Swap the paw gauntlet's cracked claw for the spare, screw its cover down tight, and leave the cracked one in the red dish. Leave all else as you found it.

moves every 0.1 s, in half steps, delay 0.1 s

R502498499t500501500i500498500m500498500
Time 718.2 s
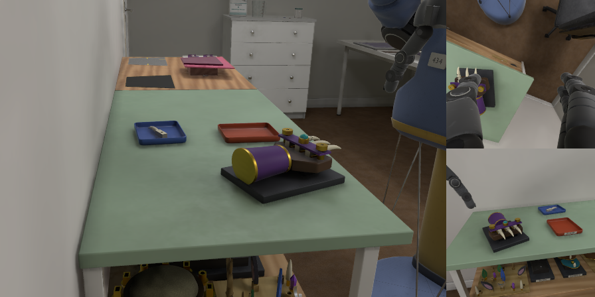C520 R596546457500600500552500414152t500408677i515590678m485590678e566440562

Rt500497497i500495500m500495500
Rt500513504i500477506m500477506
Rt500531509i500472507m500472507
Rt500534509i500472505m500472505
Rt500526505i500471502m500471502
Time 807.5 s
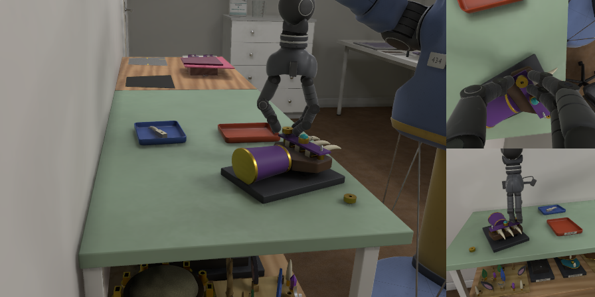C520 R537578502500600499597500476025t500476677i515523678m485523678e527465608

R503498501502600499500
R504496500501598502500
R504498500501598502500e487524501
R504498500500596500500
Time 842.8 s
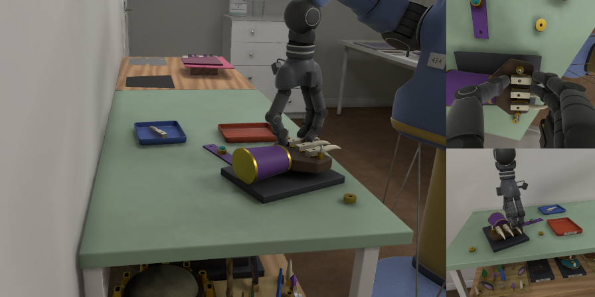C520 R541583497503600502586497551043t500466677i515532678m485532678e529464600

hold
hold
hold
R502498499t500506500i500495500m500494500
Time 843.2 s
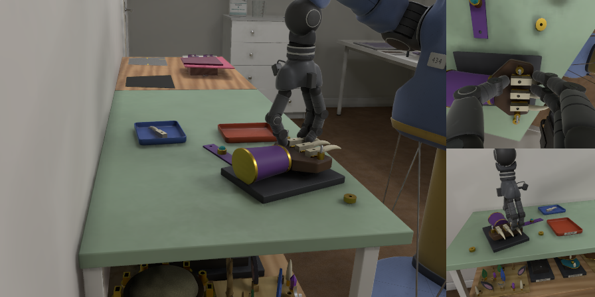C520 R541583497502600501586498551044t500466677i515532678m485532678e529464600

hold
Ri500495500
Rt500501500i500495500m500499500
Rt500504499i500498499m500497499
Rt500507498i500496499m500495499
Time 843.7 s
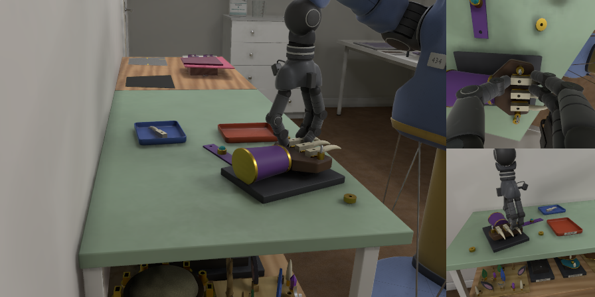C520 R541582497502600501586497551037t500469677i515528679m485528679e529464600

R503496501t500509497i500496498m500494498
R504488500
R504480498i500494498m500494498e506488500
R504470498
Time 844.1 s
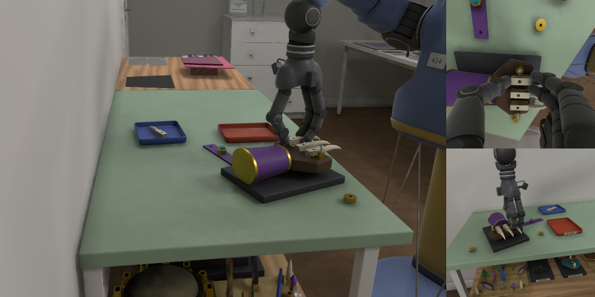C520 R541581497502600501586497551034t500471676i515529678m485526678e530463600

R502462504m500495499
R491452521500496500500
R481450542500494500500
R469464568502492499500
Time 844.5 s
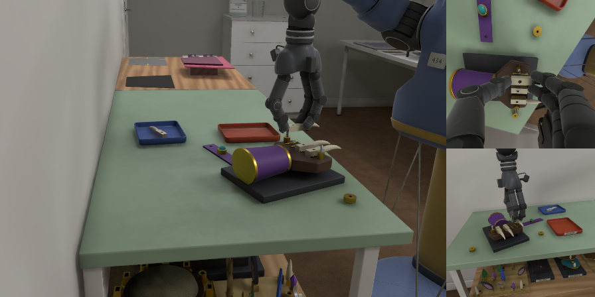C520 R539572502502600501585497553034t500471676i515529678m485526678e531458607

R460482587502492499500e491492585
R457496595500492500500e490498593
R457498595500490500500e492502592
R459498596502490499500e493506589
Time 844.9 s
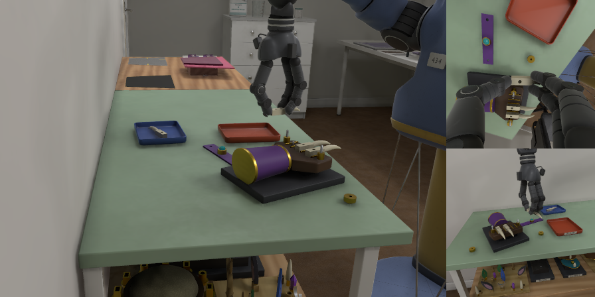C520 R530570521503600501581497559034t500471676i515529678m485526678e530456627

R457496595502490499500e496508590
R458496595501490502500e499508589
R458502593503492501500e500512584
R463522584502492499500e495522573
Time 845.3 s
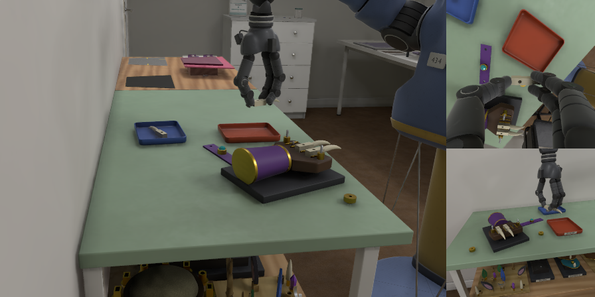C520 R520570542502600501577497564034t500471676i515529678m485526678e530458646

R468546571502490499500e491532558
R481562544501492502500e485538532
R495562519501494502500e481538508
R501548502e485526495
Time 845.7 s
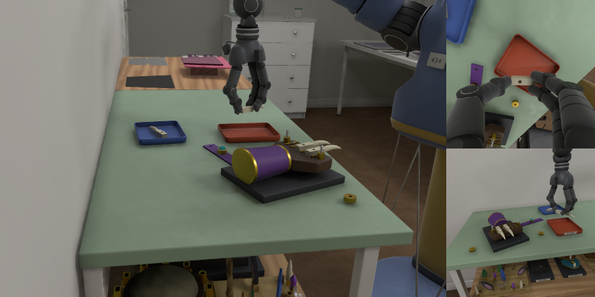C520 R515582553503600502573497569034t500471676i515529678m485526678e527465654

R502532499501498502500e489518494
R504512498501498502500
R504500498
hold
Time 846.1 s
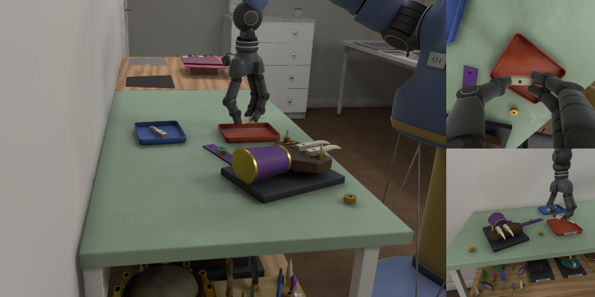C520 R515587553502600502572497570034t500471676i515529678m485526678e526466653

hold
hold
hold
R502496499
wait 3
R503506501
R503518501
R501528502
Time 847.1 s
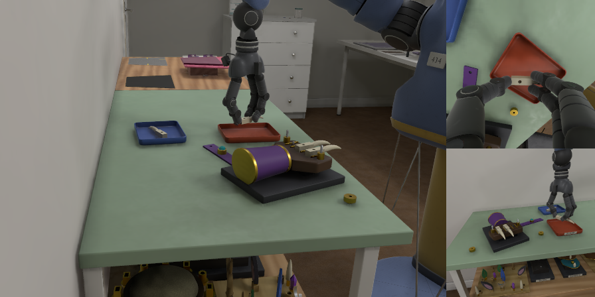C520 R515588553502600502572497570034t500471676i515529678m485526678e525467653

R501532502
R503526501
R504518500
R504508500
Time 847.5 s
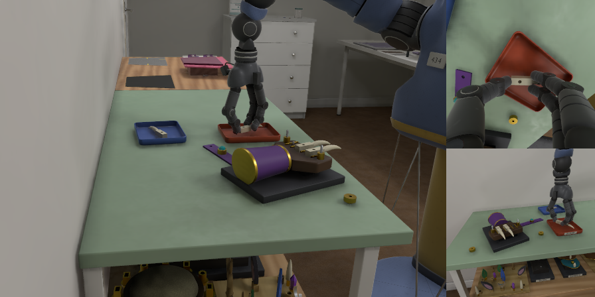C520 R515595553502600502572497570034t500471676i515529678m485526678e524471653

hold
hold
hold
R502500499
R502506499
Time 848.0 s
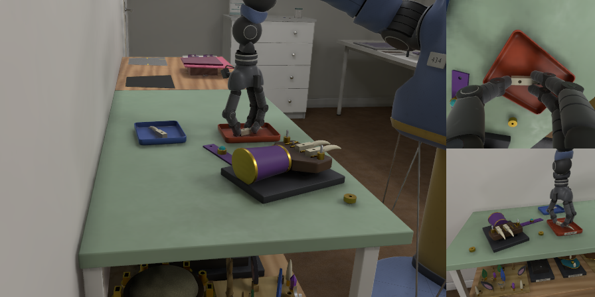C520 R515596553502600502572497570034t500471676i515529678m485526678e523471653

R502508499
R502506499
R502498499
hold
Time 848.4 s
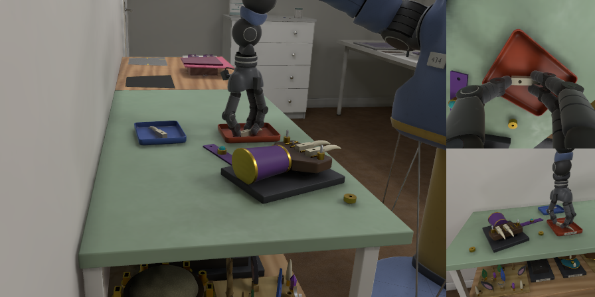C520 R515597553502600502572497570034t500472676i515529678m485526678e523472653

hold
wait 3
Rt500495500i500504500m500503500
hold
Ri500504500m500502499
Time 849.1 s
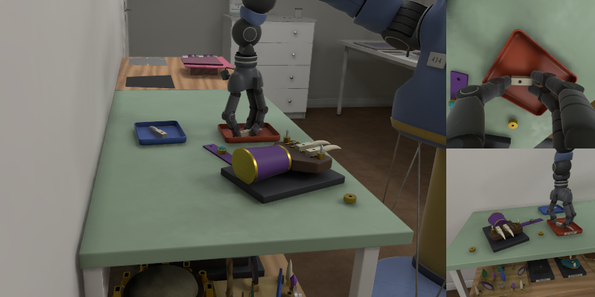C520 R515597553502600502572497570038t500469676i515531678m485528678e523472653

Rt500495500i500505501m500503500
Rt500495500i500506501m500503500
Rt500495500i500506501m500504500
Rt500494500m500502500
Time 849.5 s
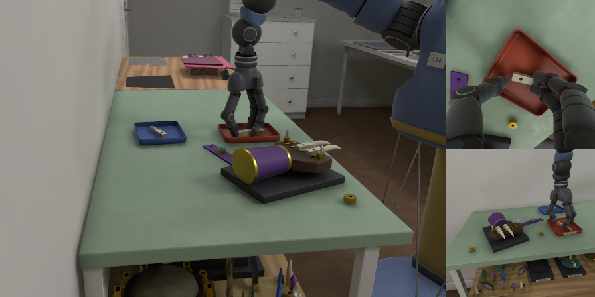C520 R515597553502600502572497570047t500464676i515536679m485530678e523472653

Rt500493500i500503499
Ri500503499m500499500
Rt500496501
Rt500500501
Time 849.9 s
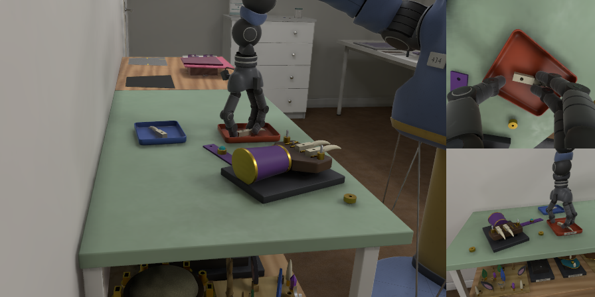C520 R515597553502600502572497570055t500458676i515540678m485531678e523472653

Rt500502501
R503494501t500503500i500496500m500502500
R503482501t500505500i500495500
R502466499500496500500t500505500
R492444497500482500500t500505500i500495500
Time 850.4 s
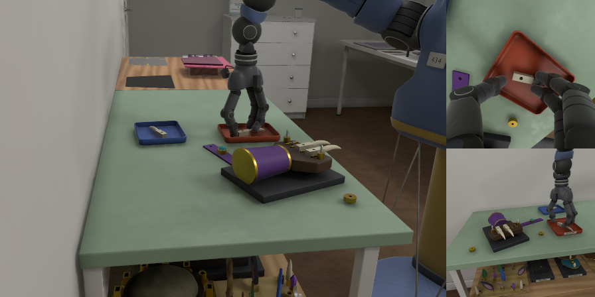C520 R515594553502600502571497570049t500463677i515537678m485532678e524471654

R476434495500464500500t500501500i500499500
R443446488500446500500t500503499i500497500m500497500e512470482
R416468484502436499500t500502500m500500501e507476465
R400486482502432499500t500503500m500499500e501486454
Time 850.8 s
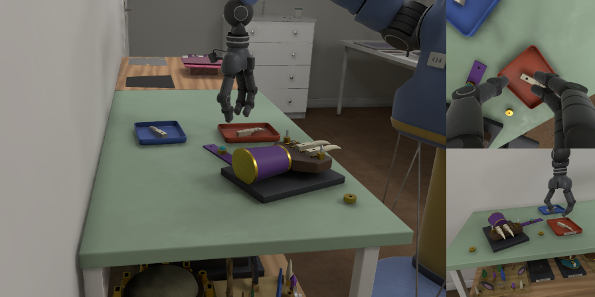C520 R503583551502600503542497591044t500466676i515534678m485531678e527464650

R398494483500432500500t500505499i500496499m500497499e498492453
R396496484498430501500t500500501i500499500m500501500e497494450
R398498483499430503500t500499500
R398498483499432503500m500502501e488516449
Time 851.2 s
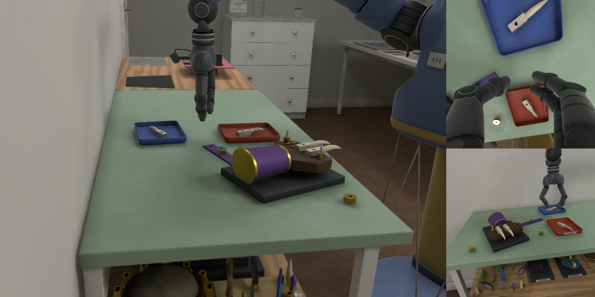C520 R481583548501600503492497600042t500468677i515532678m485531678e527462640

R403500483499434503500e482530451
R419510486499442503500e481536458
R440518490500454504500e479542470
R467522494499468503500e481538484
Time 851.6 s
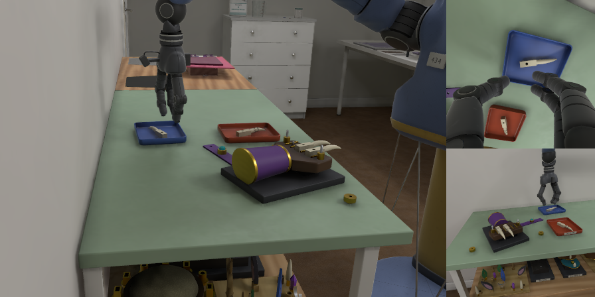C520 R463585545500600503451497587043t500467676i515532678m485532678e523468631

R490522497499478503500e486526493
R502514499501488502500e493514494
R504504500501496502500
hold
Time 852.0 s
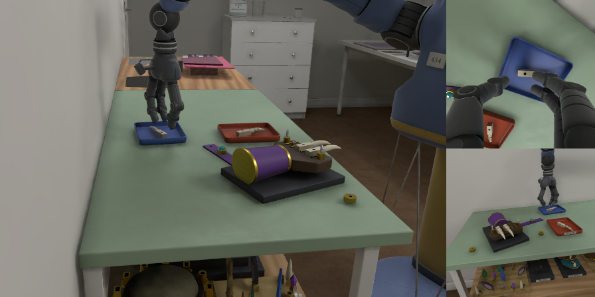C520 R461589545499600503442497582043t500467676i515532678m485532678e522470630

hold
hold
hold
R504496498
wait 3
R495506504
R488516507
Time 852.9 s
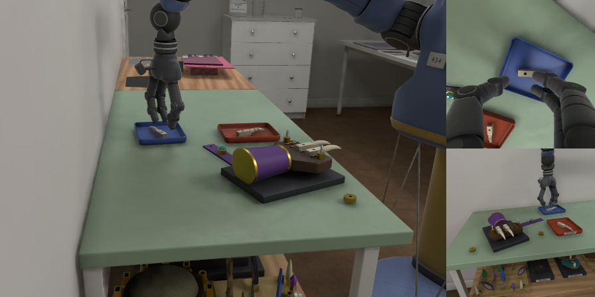C520 R461589545498600503443497582043t500467676i515532678m485532678e522471631

R486524508
R490528506
R495522504
R500512500
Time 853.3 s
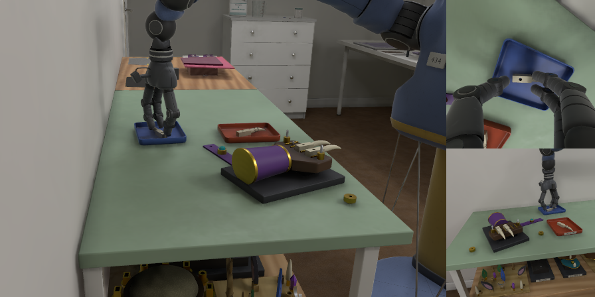C520 R458595547499600503443497582043t500467676i515532678m485532678e520474630

R504504498
hold
hold
hold
R503500501
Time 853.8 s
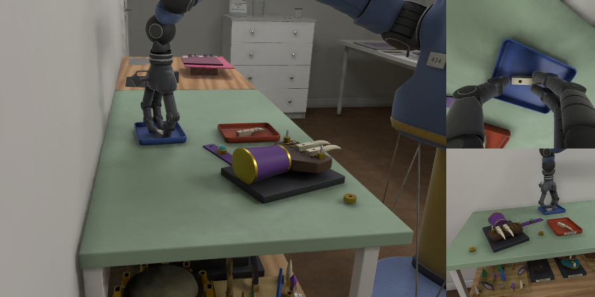C520 R458596547498600503443497582043t500467676i515532678m485532678e520475630

R503504501
R502506499
R502506499e491522499
R503496501e498506494
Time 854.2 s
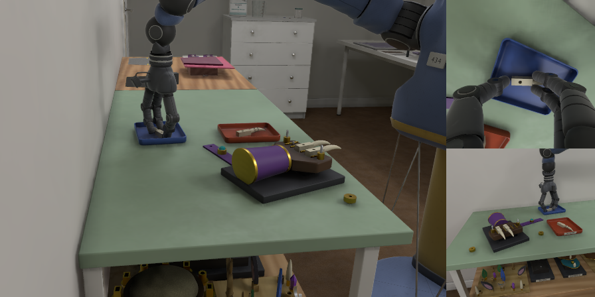C520 R458597546498600502443497582042t500467676i515532678m485532678e519476631

R503496501t500499501
Rt500499501
hold
hold
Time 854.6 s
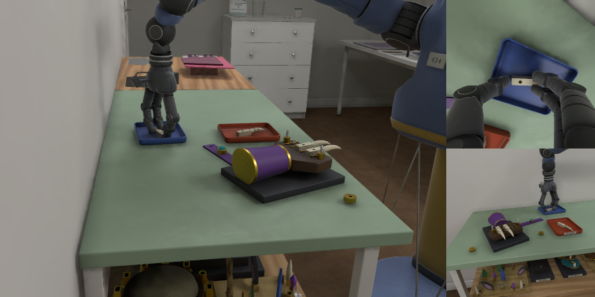C520 R458597547498600502443497582043t500467677i515532678m485532678e520475631

hold
Rt500505500i500496500m500495500
hold
R502496499t500505500i500496500m500494500
Rt500500499i500496500m500499500
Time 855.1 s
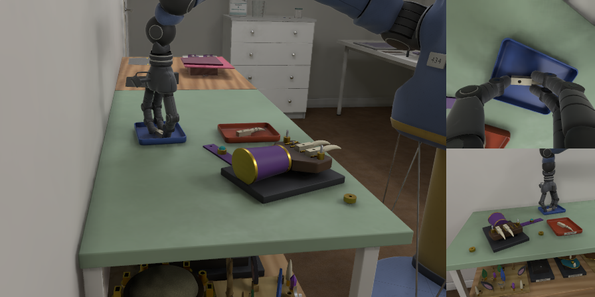C520 R458597547498600503443497582037t500470677i515529678m485529679e520475630

Rt500503499i500499500m500498499
Rt500506498i500497499m500496498
Rt500508498i500496499m500495498
hold
Ri500495499
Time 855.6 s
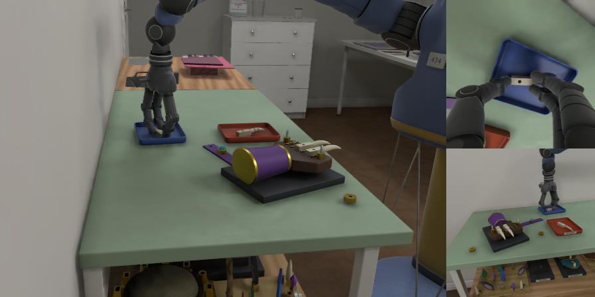C520 R458597547498600503443497582035t500471676i515529678m485527678e520475630

hold
hold
R504482500
R504464500500502500500
R504440498500510500500
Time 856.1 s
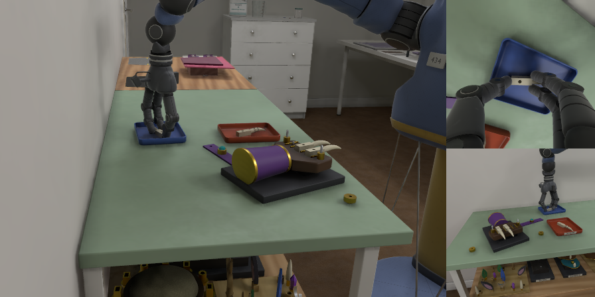C520 R458595547498600503443497582035t500471676i515529678m485527678e521474631

R505422496500520500500
R512408493500532500500
R526406485500538500500
R547420472501542502500
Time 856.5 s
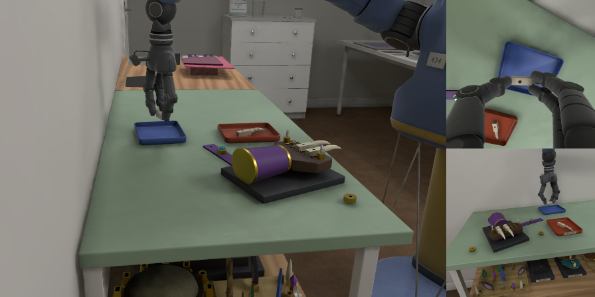C520 R460578546499600502458498591035t500471676i515529678m485527677e524466632

R568446460502542499500e512478482
R582472452502542499500e517470472
R590490446502542499500e513478473
R592496445500542500500e503496480
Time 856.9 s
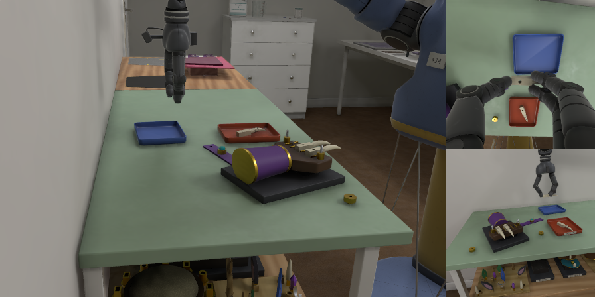C520 R474569537499600503488497599034t500471676i515529678m485527677e527460628

R591498448500542500500e498502479
R591500448499544498500e510486470
R590498446499542498500e511486468
R591496448499542498500e502500469
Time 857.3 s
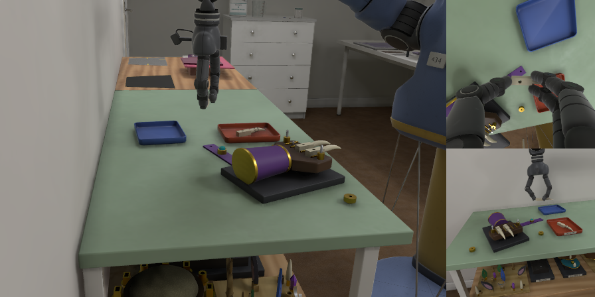C520 R493569526500600503520497598034t500471676i515529678m485527677e529457623

R591496448500542500500e499504470
R591498448500542500500e510488461
R590498446499542498500e513486458
R591496448499542498500e506500461
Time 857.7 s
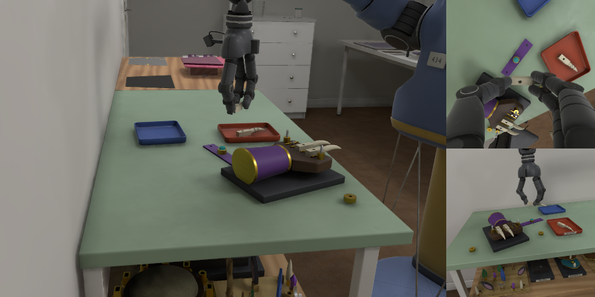C520 R512569514501600503549497587034t500471676i515529678m485527677e532454615

R591498448499542498500e499512461
R587500449500542500500e499514460
R587500448500542500500i500494498m500497500e510498455
R575502457499536498500e519484458
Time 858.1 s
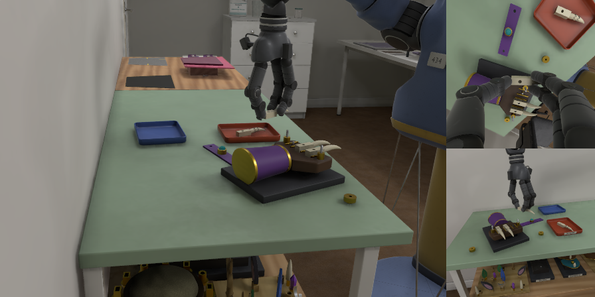C520 R531569503502600503574497568034t500471676i515529678m485527677e533455606

R560506467499528498500e512492467
R536514481500520500500
R514520492500512500500
R503512497497506499500
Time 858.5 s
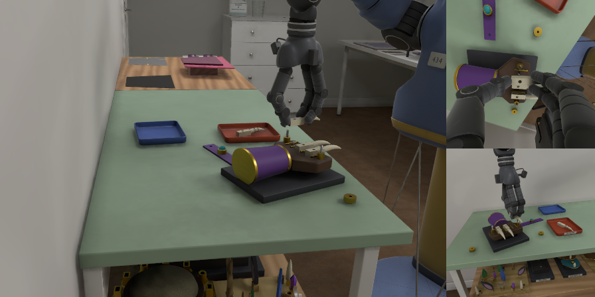C520 R541572497502600502585497552034t500471676i515529678m485527678e535454600

hold
R503496501
hold
hold
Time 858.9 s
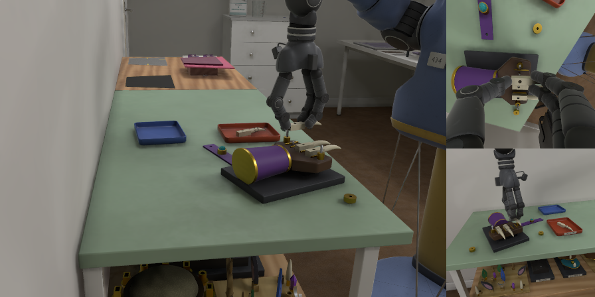C520 R541573497503600501586497551034t500471676i515529678m485527678e534455601

hold
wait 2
R503498501
hold
hold
